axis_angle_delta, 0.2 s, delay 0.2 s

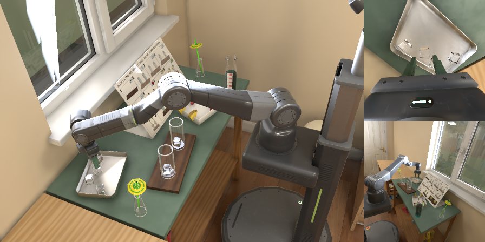R 711 376 73, 0 0 -100, -82 57 0, 43. Base. Camera -104 1158 1220, 34 -66 -67, -91 -41 -6

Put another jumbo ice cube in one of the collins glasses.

position: -0.1 -0.1 -1.9; rotation: -0.06 0.05 -1.00 1.4
base: 0.0 0.0 0.0
